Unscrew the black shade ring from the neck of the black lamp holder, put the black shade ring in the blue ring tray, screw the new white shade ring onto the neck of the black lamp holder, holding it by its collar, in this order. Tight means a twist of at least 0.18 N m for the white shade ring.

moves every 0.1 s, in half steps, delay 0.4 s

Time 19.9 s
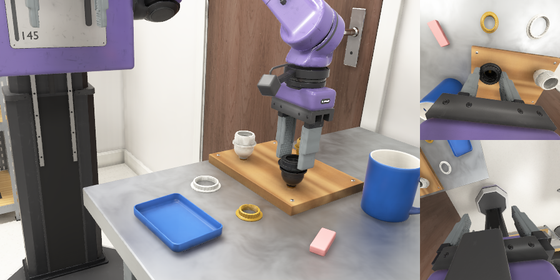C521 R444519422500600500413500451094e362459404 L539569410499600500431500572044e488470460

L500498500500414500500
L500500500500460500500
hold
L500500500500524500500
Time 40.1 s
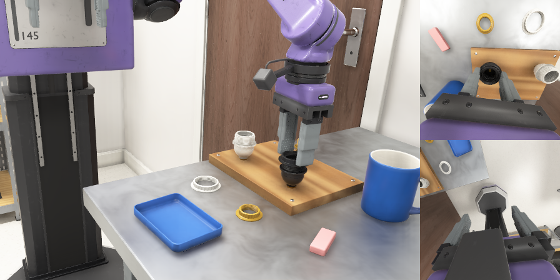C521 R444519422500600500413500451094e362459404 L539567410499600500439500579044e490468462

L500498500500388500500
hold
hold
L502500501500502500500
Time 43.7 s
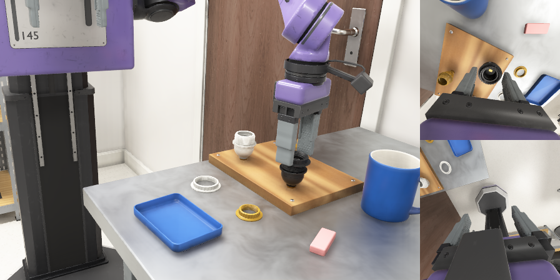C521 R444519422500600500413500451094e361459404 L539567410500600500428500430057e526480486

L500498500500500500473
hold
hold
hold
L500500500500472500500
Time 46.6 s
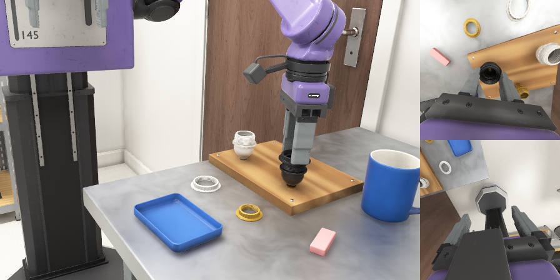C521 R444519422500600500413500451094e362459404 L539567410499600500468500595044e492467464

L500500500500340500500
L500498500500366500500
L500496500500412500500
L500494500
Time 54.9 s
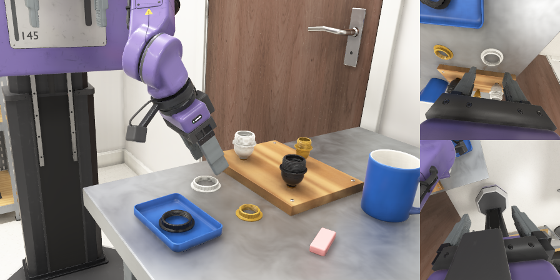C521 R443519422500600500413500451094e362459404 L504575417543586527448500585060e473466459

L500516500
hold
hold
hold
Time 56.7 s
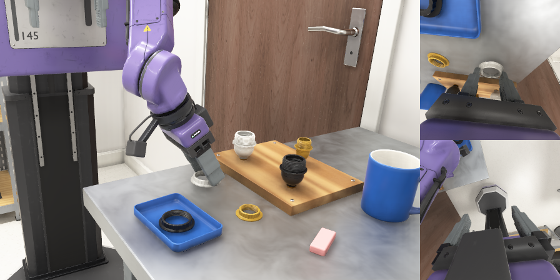C521 R443519422500600500413500451094e362459404 L504577417543586526448500585044e473466459

L603458485500468500500e555520494
L620482483500462500500e566544481
L629494482501460498500e571560474
L620504483501462498500
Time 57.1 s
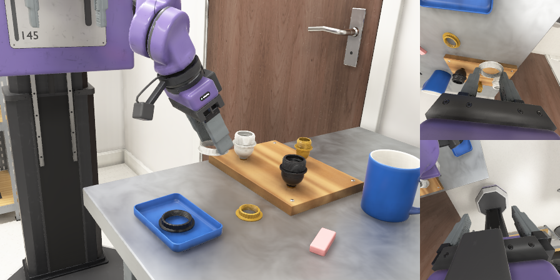C521 R443519422500600500413500451094e362459404 L509561416542587528444500583044e476460465

L602510487501468498500
L575518491501476498500
L547522493498486499500
L525522496
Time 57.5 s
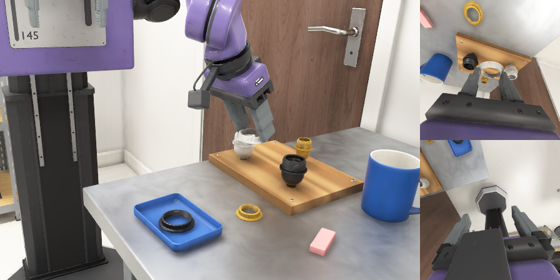C521 R444519422500600500413500451094e361459404 L527558413535587536428500569044e487468461

L509518499498498499500
L502514501
hold
hold
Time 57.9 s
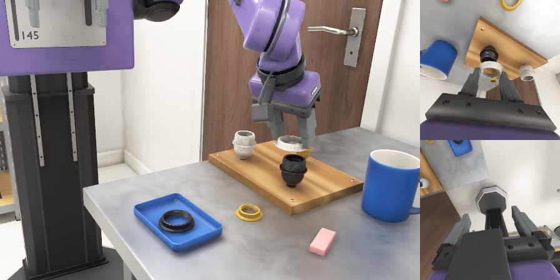C521 R444519422500600500413500451094e361459404 L539560412530586541420500559044e493476459

hold
hold
L500502500
L500506500
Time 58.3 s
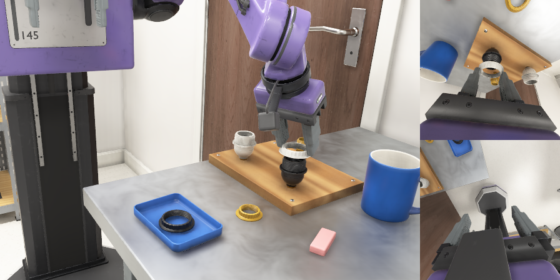C521 R443519422500600500413500451094e362459404 L540563412530586541419500559044e493477458

L500510500
L500512500
L498512499
L498510499
L500508500
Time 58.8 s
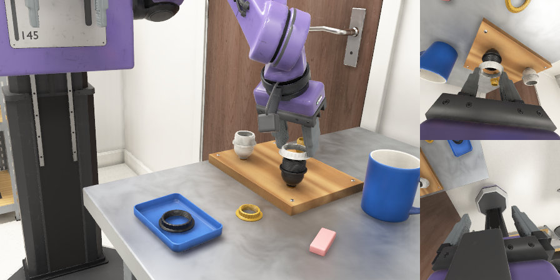C521 R443519422500600500413500451094e362459404 L540563412530586541419500559044e493478458

L500506500
hold
hold
hold
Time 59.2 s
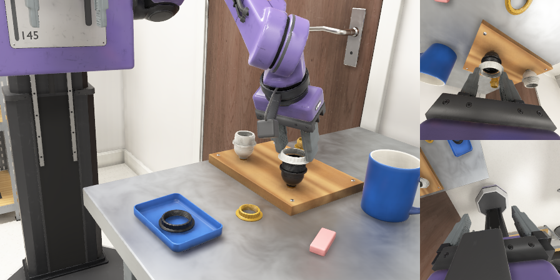C521 R444519422500600500413500451094e362459404 L540565412530586540419500559044e493479457

L500502500500520500500
L503502499500540500500
L503502497500564500500e490454522
L503502497500576500500
L503502497500584500500
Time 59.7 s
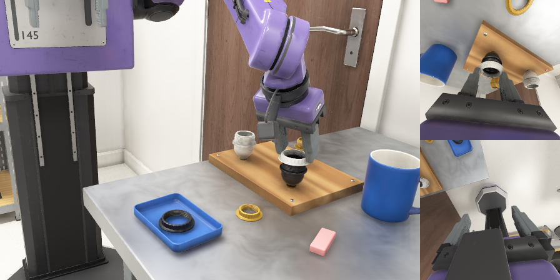C521 R443519422500600500413500451094e362459404 L540565412530586540419500559044e493478457

L502502494502586501500e501444539
L502502494501586503500
L500502494501588503500
L500502494501588503500e522458550
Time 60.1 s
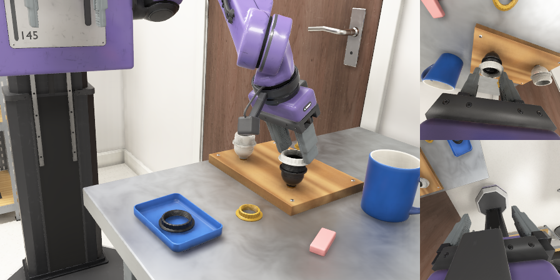C521 R443519422500600500413500451094e361459404 L541565411542586528443501582044e491471461

L499502496502588501500
L498502495502588501500
L498502495504588501500e546476556
L498502495504588501500
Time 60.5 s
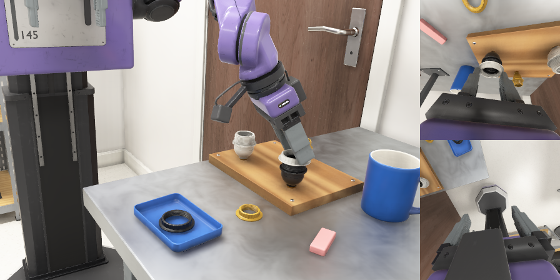C521 R443519422500600500413500451094e362459404 L541566410550586505488501599044e493463468

L496502494504586501500
L495502496504586501500e580504573
L495502496502586501500
L494502498503588499500
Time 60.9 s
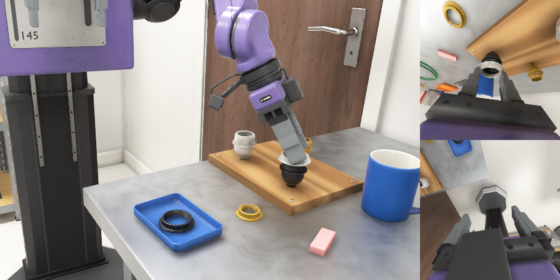C521 R443519422500600500413500451094e361459404 L541566409547586481536500593044e498458477

L492502497503588499500e616562605
L492502497503588499500
L492502497500588500500
L492502499500588500500
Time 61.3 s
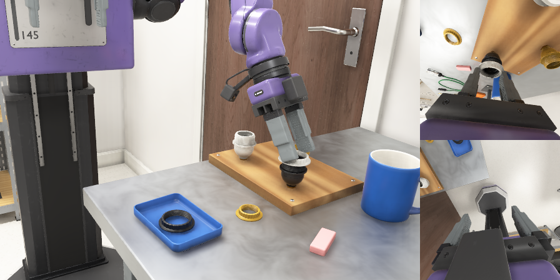C521 R444519422500600500413500451094e362459404 L540566408533586462575500566044e512459489

L494502500498584499513
L496502501498560499500
L499500502498534499500
hold
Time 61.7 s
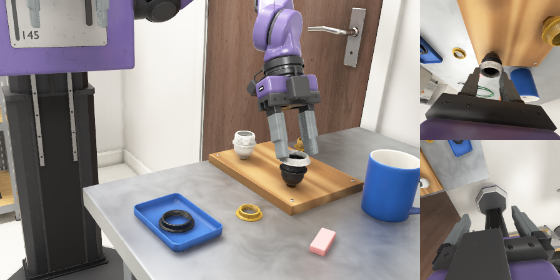C521 R444519422500600500413500451094e361459404 L539566408511587452597500522044e529474506

L500500500502498501500
L502502501514462503500e479460465
L508504503527422503500
L509504505538390507500
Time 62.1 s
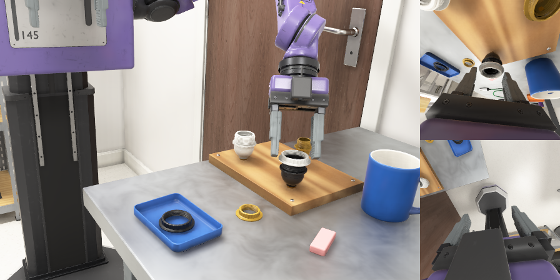C521 R443519422500600500413500451094e361459404 L538566408496587450599499490057e534483511

L510502508540372512500e412416376
L507500509538366518500e420450385
L503500510536364525500
L497500509528366533500
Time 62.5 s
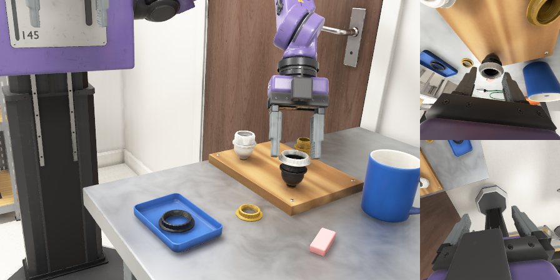C521 R444519422500600500413500451094e362459404 L539567408504591458599501512057e529474502

L492500506523366538500
L489500500512366532500e479516452
L492500499504364525500
L494500498500362513500
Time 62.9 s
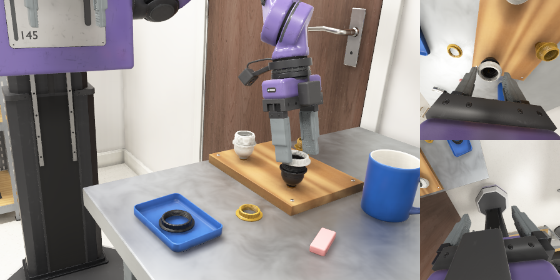C521 R443519422500600500413500451094e362459404 L540567410515598487565500576057e517468485

L497500501500360506500
L498498499499362502500
L500498500500370500500e462488476
L501498498498406499500
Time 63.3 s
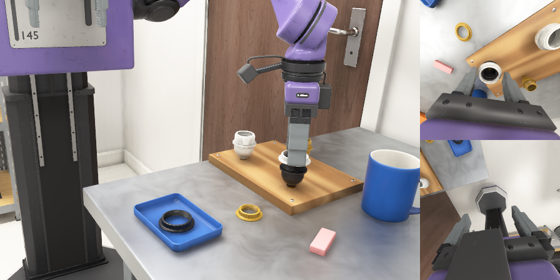C521 R443519422500600500413500451094e362459404 L539567410502600500496500600057e513470478

hold
L502500501
hold
hold
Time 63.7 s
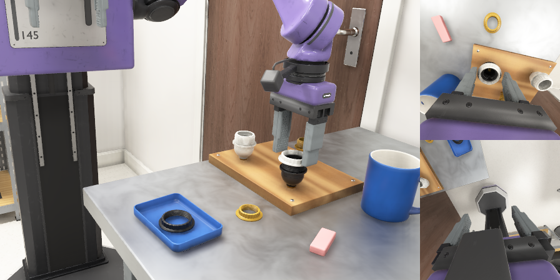C521 R443519422500600500413500451094e362459404 L538567410500600501429500570057e507468474

hold
L500500500500500500473
hold
hold
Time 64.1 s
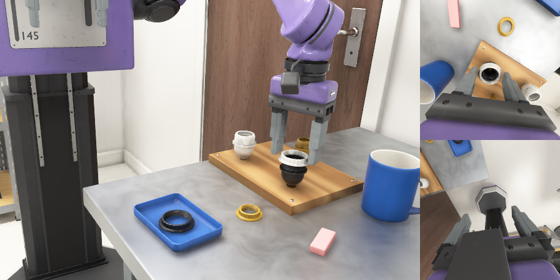C521 R444519422500600500413500451094e362459404 L539567410500600500419500559057e507467474

hold
L499500502500528500500
L499500502500574500500
L499500502502620501500
L499500502502648501500e547518529
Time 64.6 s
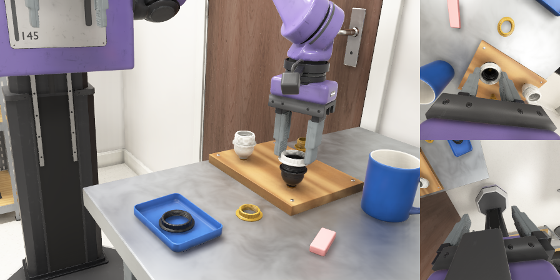C521 R443519422500600500413500451094e362459404 L539567410500600500419500559044e507467474

L499500502502658501500
L499500502500662500500
L499500502502662501500e550532533
L499500502502662501500
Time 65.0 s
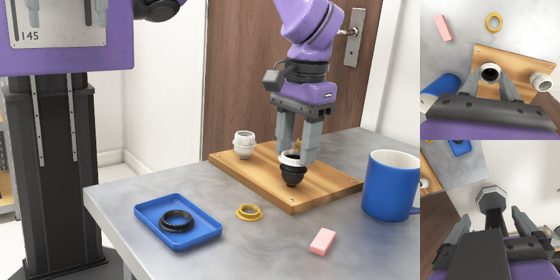C521 R444519422500600500413500451094e361459404 L539567410500600500458500591044e511469476

L499500502502662501500
L499500502502662501500
L499500502502662501500e536540523
L499500502502662501500
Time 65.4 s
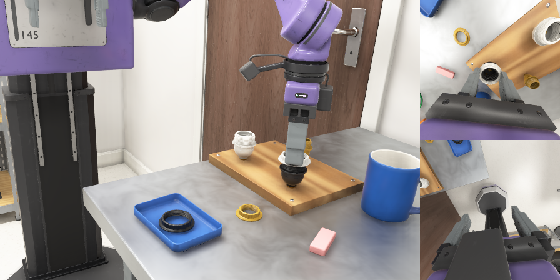C521 R443519422500600500413500451094e362459404 L539567410501600500545500589044e519473482

L499500502502662501500
L499500502500662500500e528538518
L499500502500662500500
L499500502500662500500e524538517
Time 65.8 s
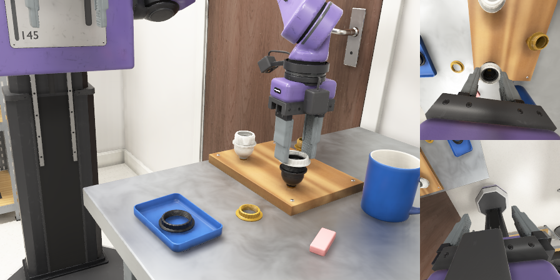C521 R444519422500600500413500451094e361459404 L539567410500600500598500520044e525479486

L499500502500662500500
L499500502500660500500e521540514
L499500502500660500500
L499500502500662500500
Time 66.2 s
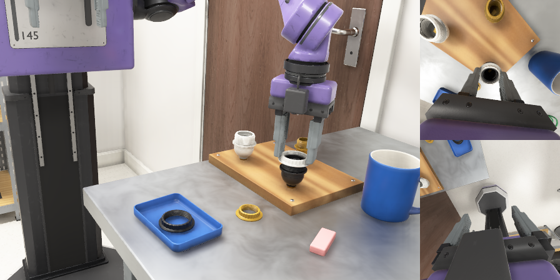C521 R444519422500600500413500451094e361459404 L539567410500600500577500436044e529484489

L499500502500662500500e514536509
L499500502500662500500
L499500502500662500500
L499500502500662500500e509532503
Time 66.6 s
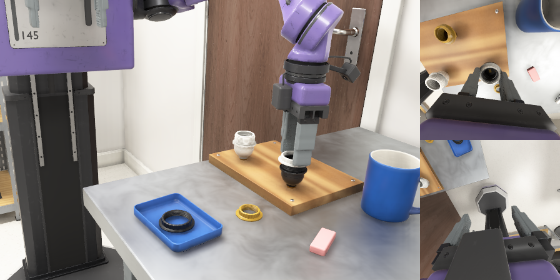C521 R444519422500600500413500451094e362459404 L539567410500600500499500400044e532490491

L499500502502662501500
L499500502502662501500
L499500502500636500513
L499500502500588500500e504518501
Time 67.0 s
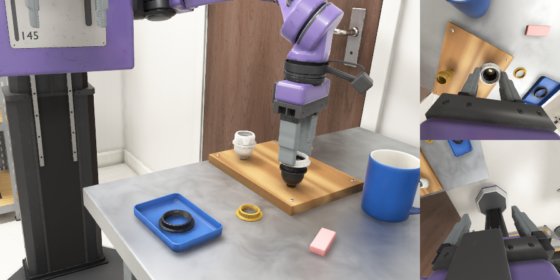C521 R444519422500600500413500451094e362459404 L539567410500600500421500439044e533495492

hold
hold
L498500499500476500500
L498500499500426500500
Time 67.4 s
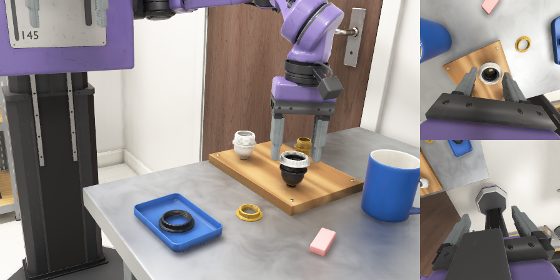C521 R443519422500600500413500451094e362459404 L539567410500600500401500512057e534499493

L498500499500378500500e496482494
L500500500500350500500
L500500500500340500500
L500500500501338498500
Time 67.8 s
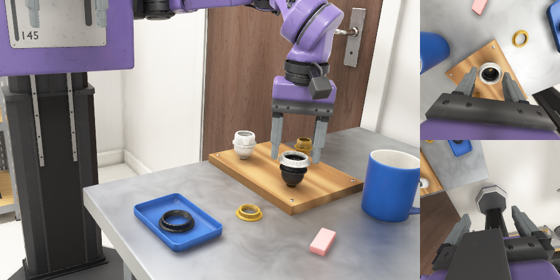C521 R444519422500600500413500451094e362459404 L539568410500600500400500506057e534499493

L500498500501338498500e490470492
L500498500501338498500
L500498500498338499500
L500500500498338499500e488468492
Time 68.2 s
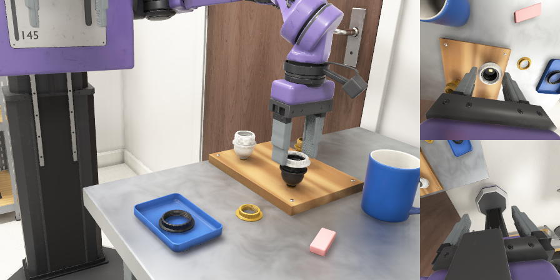C521 R444519422500600500413500451094e362459404 L539568410500600500429500429057e533495492

L500500500500338500500
L500500500500338500500
L500500500500338500500e481466487
L500498500500338500500
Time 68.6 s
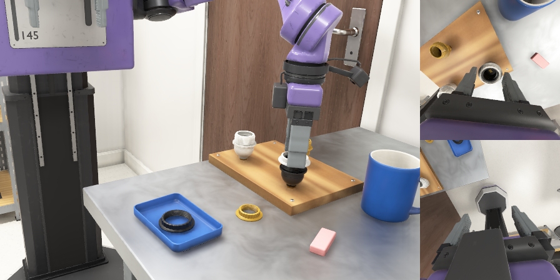C521 R443519422500600500413500451094e362459404 L539568410501600500511500401057e531490490

L500498500500340500500
L500498500500340500500e474464482
L500500500500338500500
L500500500500338500500
